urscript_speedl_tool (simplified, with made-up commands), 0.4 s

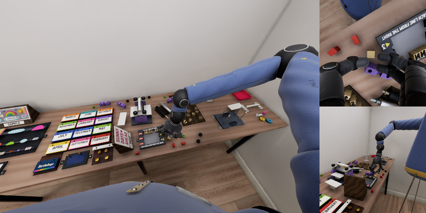R 66 704 358, -11 99 5, -94 -12 33, 17, tips 0 -21 159, 15 19 160, -15 19 160. Base. Camera 758, 0 74 67, 100 1 0

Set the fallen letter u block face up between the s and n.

speedl(in_tool([0.001, -0.002, 0.021, -0.01, 0.01, 0.03]), a=5)
rq_move(226)
set_thumb([0.000, 0.000, 0.000])
set_index([0.000, 0.000, 0.000])
set_middle([0.000, 0.000, 0.000])
set_base([0.000, 0.000, -0.002])
